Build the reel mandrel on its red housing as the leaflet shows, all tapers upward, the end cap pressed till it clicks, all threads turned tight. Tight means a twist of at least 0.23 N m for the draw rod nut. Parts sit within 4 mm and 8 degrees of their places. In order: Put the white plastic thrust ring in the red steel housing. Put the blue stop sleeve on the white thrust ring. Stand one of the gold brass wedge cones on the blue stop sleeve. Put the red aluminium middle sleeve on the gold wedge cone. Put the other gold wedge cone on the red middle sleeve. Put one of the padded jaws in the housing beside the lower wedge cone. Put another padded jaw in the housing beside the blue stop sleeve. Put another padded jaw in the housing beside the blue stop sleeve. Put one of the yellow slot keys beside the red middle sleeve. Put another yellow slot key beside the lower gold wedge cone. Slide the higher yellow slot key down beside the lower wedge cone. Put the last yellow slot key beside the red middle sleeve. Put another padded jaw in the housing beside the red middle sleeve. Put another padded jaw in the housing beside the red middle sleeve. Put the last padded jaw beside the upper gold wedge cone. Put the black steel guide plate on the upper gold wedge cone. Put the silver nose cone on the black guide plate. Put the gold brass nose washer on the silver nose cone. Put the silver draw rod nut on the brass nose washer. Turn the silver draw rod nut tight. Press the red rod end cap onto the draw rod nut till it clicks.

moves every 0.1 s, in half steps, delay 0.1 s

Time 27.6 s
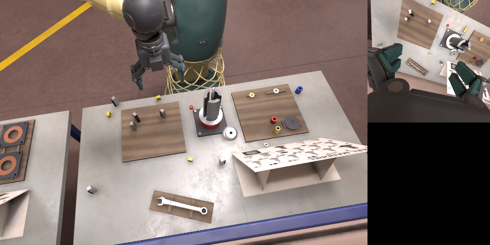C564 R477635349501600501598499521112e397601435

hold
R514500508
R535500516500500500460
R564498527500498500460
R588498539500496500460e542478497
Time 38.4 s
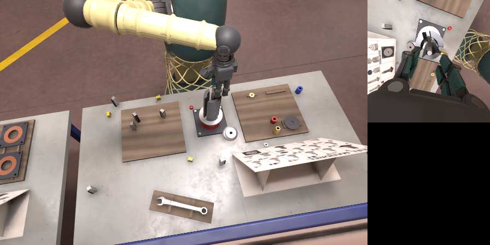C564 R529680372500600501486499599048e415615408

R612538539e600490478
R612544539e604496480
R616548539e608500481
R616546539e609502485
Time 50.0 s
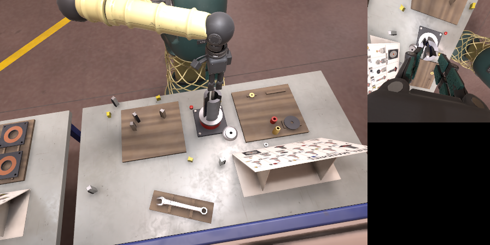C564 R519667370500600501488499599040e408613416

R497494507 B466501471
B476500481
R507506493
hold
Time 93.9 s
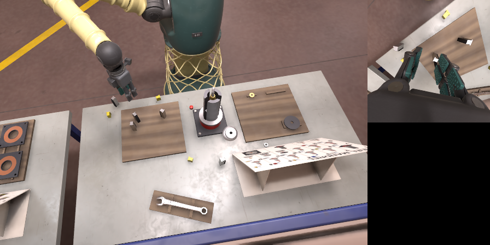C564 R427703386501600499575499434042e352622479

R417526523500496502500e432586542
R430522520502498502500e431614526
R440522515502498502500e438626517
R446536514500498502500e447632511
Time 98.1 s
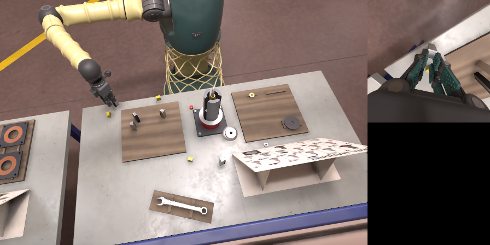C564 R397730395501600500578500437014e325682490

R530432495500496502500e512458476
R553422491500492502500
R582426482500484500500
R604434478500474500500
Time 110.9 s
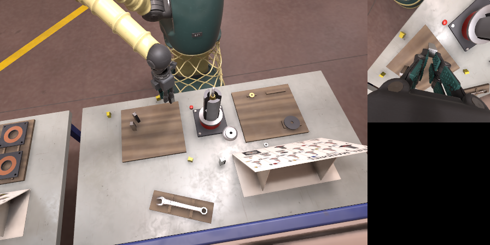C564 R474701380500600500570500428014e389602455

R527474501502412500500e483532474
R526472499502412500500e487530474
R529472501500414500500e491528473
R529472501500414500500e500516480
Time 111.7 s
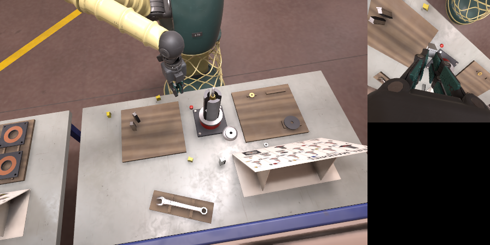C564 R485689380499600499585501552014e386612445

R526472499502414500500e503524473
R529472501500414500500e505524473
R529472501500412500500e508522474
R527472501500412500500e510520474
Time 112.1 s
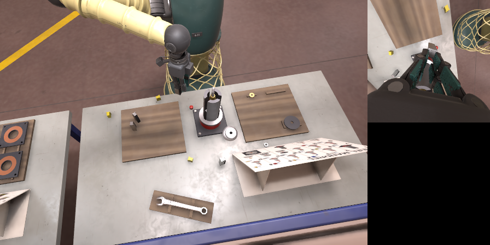C564 R491683380500600499535500594014e387618439

R527472501500412500500e512520474
R527474501500412502500e514518473
R529474501500412502500e516518473
R529472501500412500500e518518475
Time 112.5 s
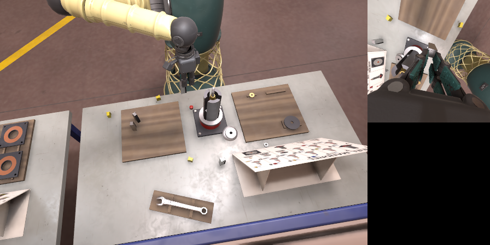C564 R496677380500600500469501595014e389622434

R527472501502414500500e518518475
R527472501502414500500e520518474
R533474500500412500500e524516474
R541476501500410500500e533514470
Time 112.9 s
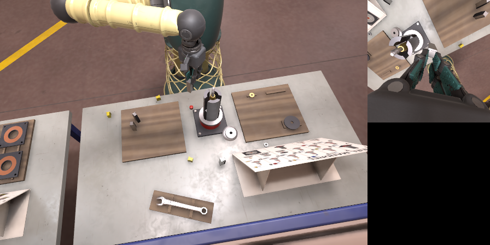C564 R502671380501600501417501555014e393626428

R549478502500416500500e543512468
R559486502500432500500e551508469
R561500501500454500500e552506471
R545512502498476500500e535504480
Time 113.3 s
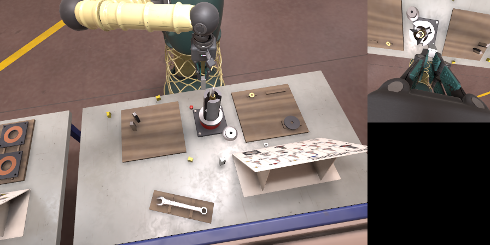C564 R513666380501600501400501497014e402629421

R523522502
R506514501
R502504500
hold
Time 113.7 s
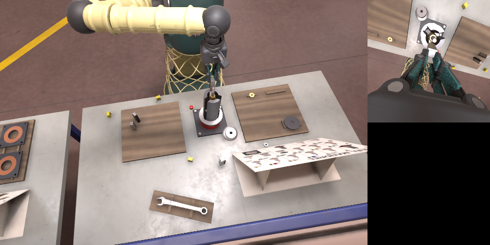C564 R519670380500600500401500486014e407629418

hold
R498506500
R498514500
R500520502
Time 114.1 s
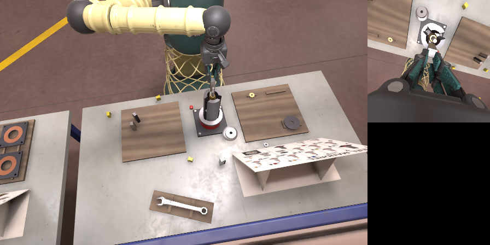C564 R519670380500600500401501486014e407630418

R500522502
R500526502502500500500
R500530502
R500532502e500518490
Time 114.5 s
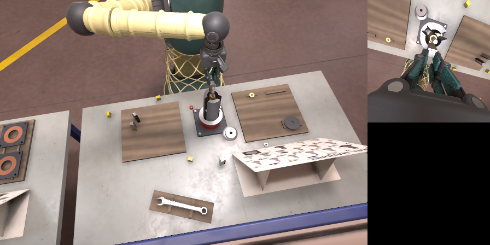C564 R519675381501600501401501486014e406631417

R502530502
R502528502
R500524502
R500516502
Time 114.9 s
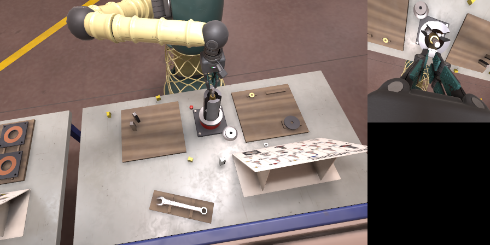C564 R519682381501600501401501487014e405635416

hold
hold
hold
R502498502500500502515
hold
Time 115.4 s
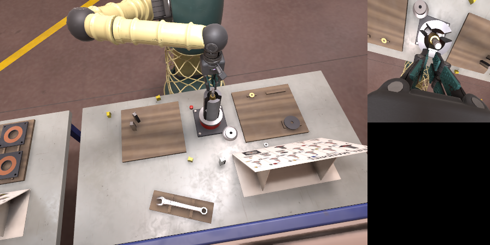C564 R519685381501600501401501486014e405635415

hold
hold
R496490501
R490474500
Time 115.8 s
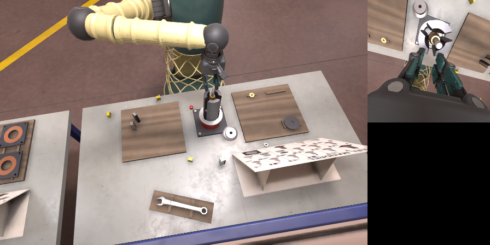C564 R519684381500600501401500486029e405635415

R471468499500504500513e476498512
R443480498500510500500e451504521
R414502497500526500500e426510531
R392520497500550500500e408514543
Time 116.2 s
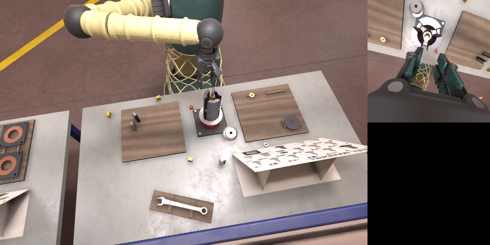C564 R513680380500600501401500490042e400634418

R386532496500568500500e403518549
R388538495500582500500e408516555
R392540499500588500500e416516555
R394540498500590500500e420522555
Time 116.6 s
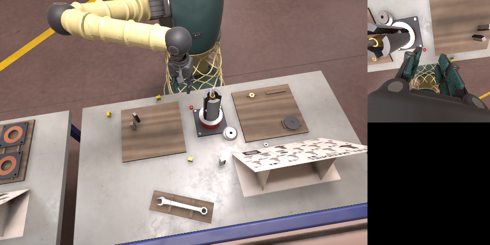C564 R488686380501600501407501538042e379638429

R394538496500592502500e426522556
R394538496500592502500e431524557
R396538496500590502500e433528556
R396538496500590502500e435532556
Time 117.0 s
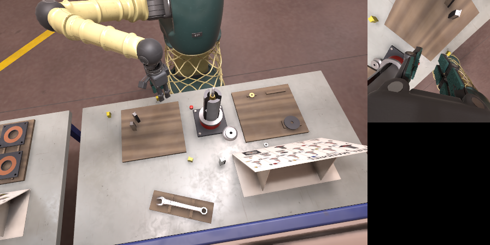C564 R465695379501600500454500589042e362643442

R396538496500590502500e439536555
R394540496498592502500e441538557
R394538498498590502500e445542556
R394538498500590502500e449544556
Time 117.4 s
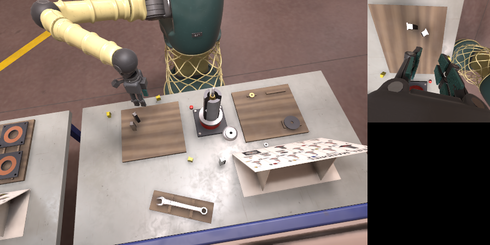C564 R441704378501600500521500598042e348651454

R396538496500590502500e454546553
R394540496500590502500e456550552
R392540497500586502500
R389540495500574502500
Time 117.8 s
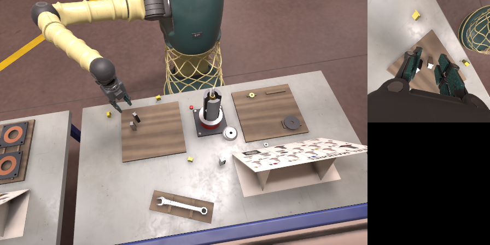C564 R417713378501600500579499561042e337662467

R402550495500554502500
R427560499500532502500
R457558499498516502500
R482548499
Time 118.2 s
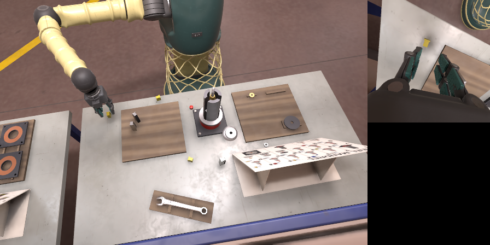C564 R397725377501600501597499523042e330673477

R496528499
R502512500
hold
R502498502500500500500
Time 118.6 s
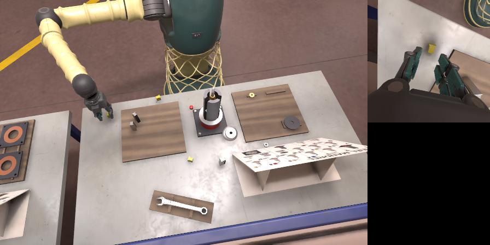C564 R394732377500600500598500521042e329676478

hold
R500506500500502500500
R500522502500504500500
R498532502500504500500
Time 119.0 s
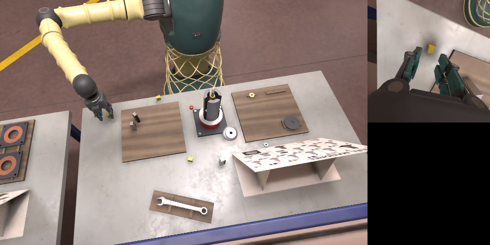C564 R394733377500600500598500520042e329676478

R498532502
R500522502500502500500
hold
R502500500
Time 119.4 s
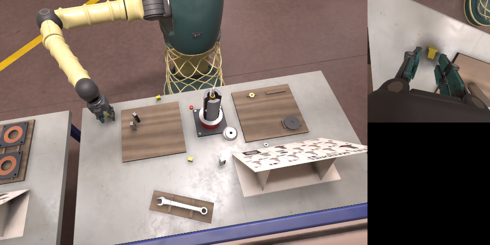C564 R394739377500600500598500518042e329678478

R502498500500500500467
hold
hold
hold
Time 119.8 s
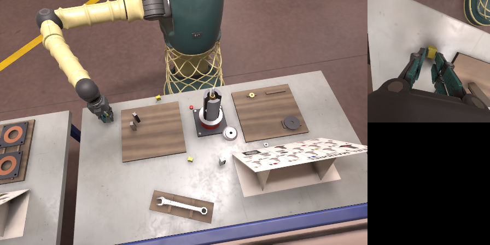C564 R394739377500600500598500517015e329678478

hold
hold
R502500502500500500495
R502500502500500500504
hold
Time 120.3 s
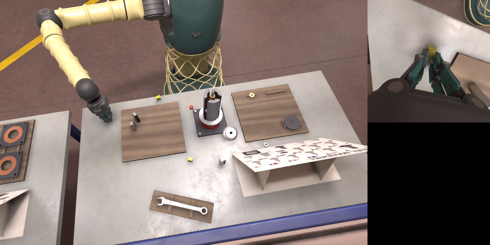C564 R394739377500600500598500518013e329678478

hold
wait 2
R502478500e500500500
R510452500e503492495
R530434499500498500500e509478484
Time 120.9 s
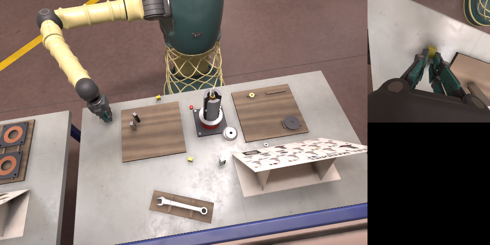C564 R394738377500600500598500518013e329678478

R554424497500496502500e519456470
R584428491500490502500e531440454
R606436492500486500500
R614440490500480500500
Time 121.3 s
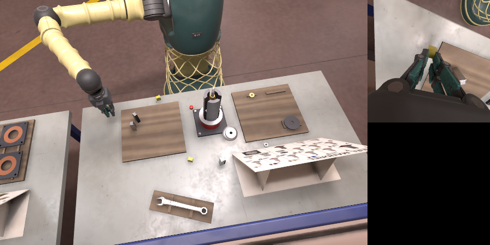C564 R405723376500600500598500521013e333669472

R614440490500476498500
R614440490500474498500e556436439
R614442490500472498500e560442439
R616442490502472498500e567440440
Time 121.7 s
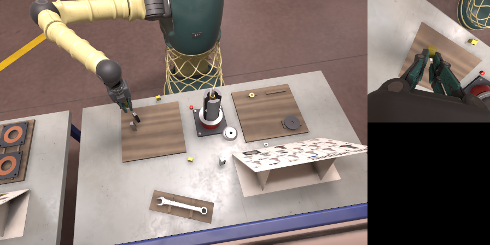C564 R430709374499600500593501538013e345653459

R616442492502472498500e571442443
R616440490500472498500e576444444
R616440490500472498500e578448448
R614442490500472498500e580452449
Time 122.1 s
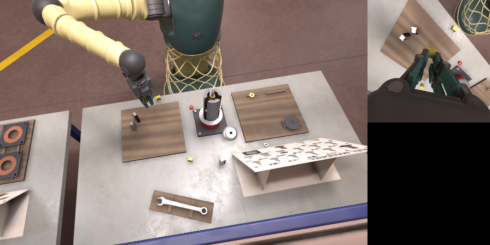C564 R455697372500600501582500557013e361640445

R614442492500472500500e583456453
R616442492500472500500e587456454
R616444490500472498500e590460458
R614442490500472498500e591464462
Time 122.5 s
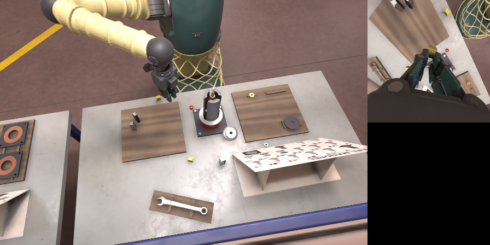C564 R480684370500600501568500573013e380630434

R614440490500472498500e595470463
R614442490498474500500e597472465
R612446493498476500500e598474469
R610458493500478498500e599480473
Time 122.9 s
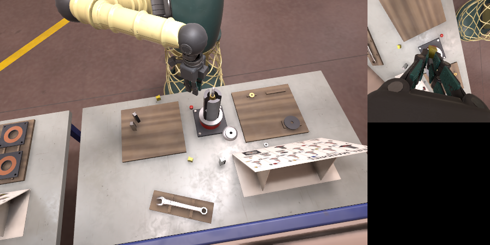C564 R505671367500600501552499586013e401622426

R600474493500482498500e589488476
R580496492500488500500e572496479
R560516496e549504481
R534542498498498498500e521514482
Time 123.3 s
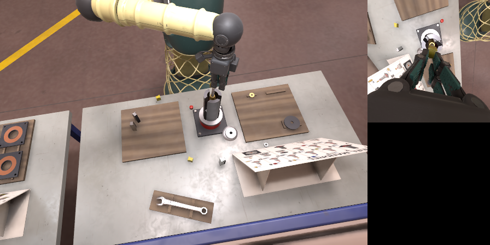C564 R527665365500600501539499592013e421619420

R512560498498498498500e500520486
R500558498500498498500e492520487
R498542500e492516491
R500520502
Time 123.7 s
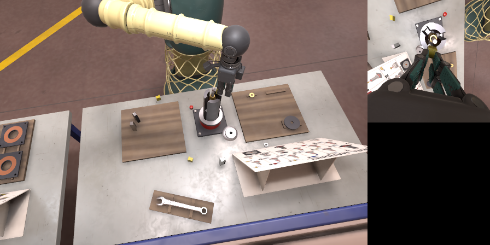C564 R531676365500600501538499593013e423623417

R500506502
hold
hold
R500506500
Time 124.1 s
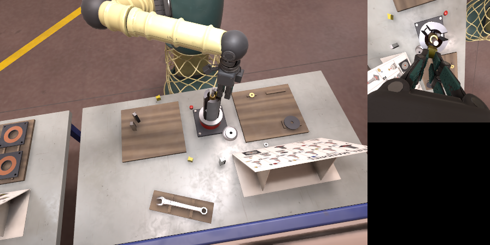C564 R531678365501600501538499593013e423624416

R500514500500500498500
R500516500
R500516500500500498500
R502518502
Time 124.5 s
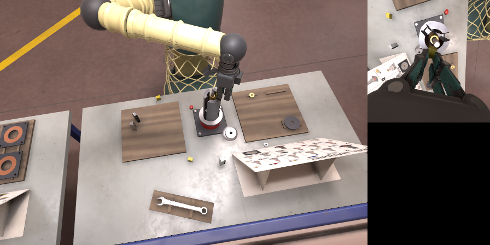C564 R531681365502600500538499593013e422625416

R502518502
R500512500
hold
hold
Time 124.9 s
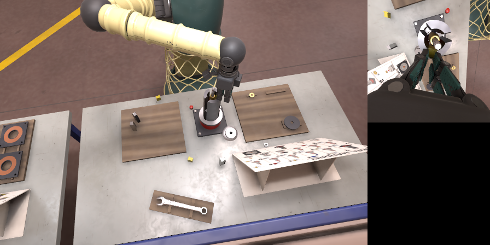C564 R531684365502600500538499593013e422626415

hold
R502500500500500500515
hold
hold
hold
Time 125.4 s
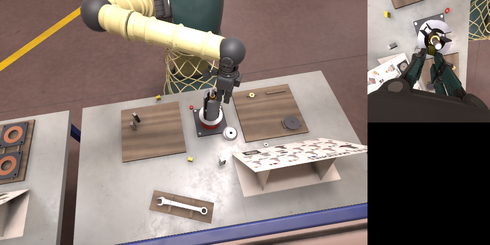C564 R531684365502600500538499593029e422626415

R500488502
R500466502e501492504
R500444500e503486508
R498432498e508480513
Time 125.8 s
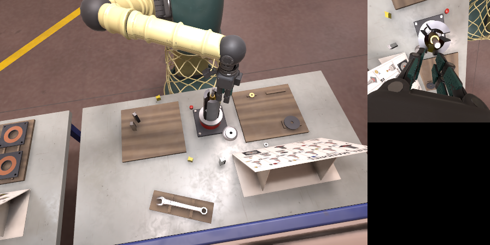C564 R531681365502600500538499593028e422625416

R492438487500500500514e506484511
R481456471e503494504
R469488451e495508495
R461518438500498502500e490522488
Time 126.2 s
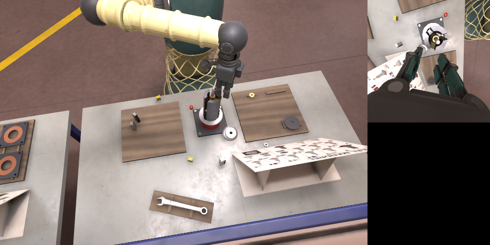C564 R529668362502600500538499593043e423622418

R458546434e487532482
R461568440498498500500e482538479
R464580443498496500500e482542479
R464582447e486542478
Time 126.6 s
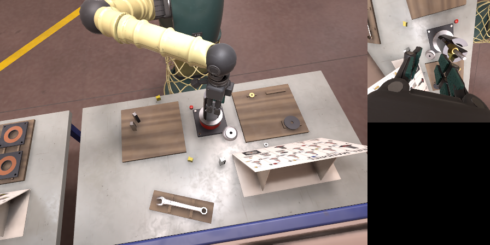C564 R520677348502600501536499593042e420628414

R464584445498498502500e486544478
R462584444498496502500e488546478
R464582445e490546479
R464582445498496500500e493544481
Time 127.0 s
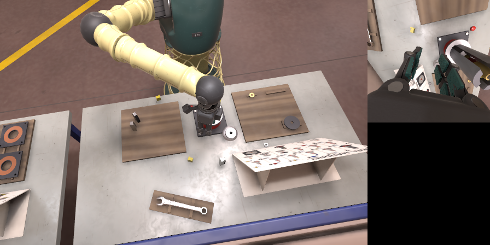C564 R512696336501600501534499594042e417638409

R464584447e495546481
R464584447498498500500e497546480
R470584455500498500500e499546480
R480582467e499542484
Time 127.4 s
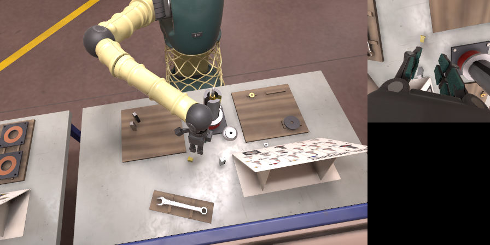C564 R504715324500600500532500595042e416649405

R489572482e498536488
R495552493e497526492
R498528498498500500500e497516494
R500510500e500504498
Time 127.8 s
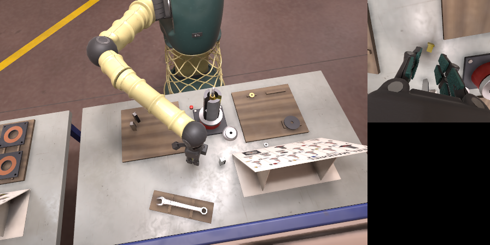C564 R501730319500600501531499595042e416657402

R502500502
hold
hold
hold
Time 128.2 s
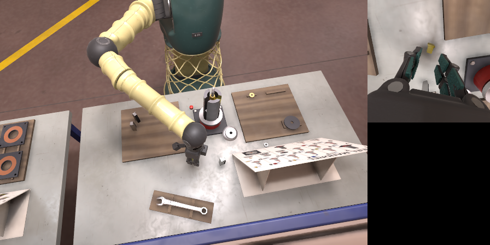C564 R501732319500600500531500595042e415657402

R500516498500502500500
R499532496500504500500
R499536496
R500530498500502500500
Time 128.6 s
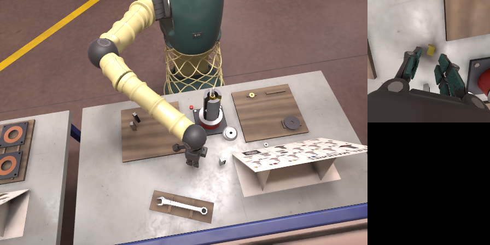C564 R501736318500600500533500594042e416659401

R500516502
hold
hold
R502500500500500500467
R502500500
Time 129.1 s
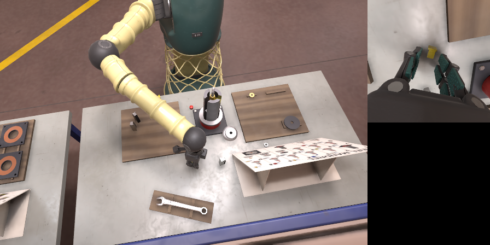C564 R500739318500600500534500594042e416660401

hold
hold
hold
hold
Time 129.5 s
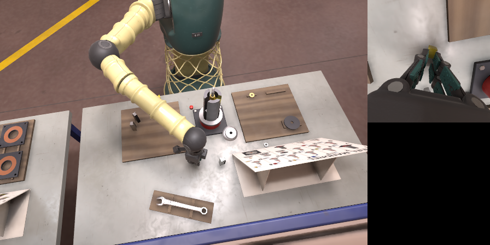C564 R501739318500600500534500594013e416660401

R500498500500500500495
R500498500500500500504
hold
R500500502
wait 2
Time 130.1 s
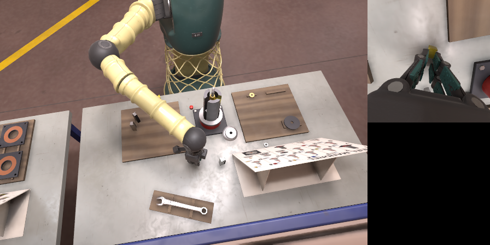C564 R501739318500600500534500594013e416660401

hold
hold
hold
hold
R502478502e496496503
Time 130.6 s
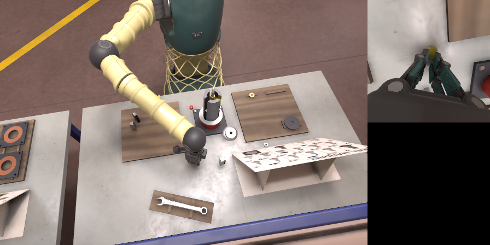C564 R500739318500600500534500594013e416660401

R503452504500502500500e495484507
R502426514500516500500e496462513
R506410525500536500500e495448519
R510408537500558502500e496440525
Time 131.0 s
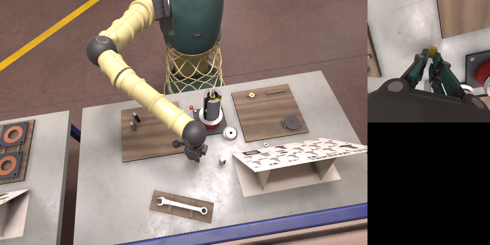C564 R501727320501600500542500591013e415656402

R512416545500576502500e499438527
R512422545500586500500e499436529
R512424545500588500500e499438531
R512424547502586500500
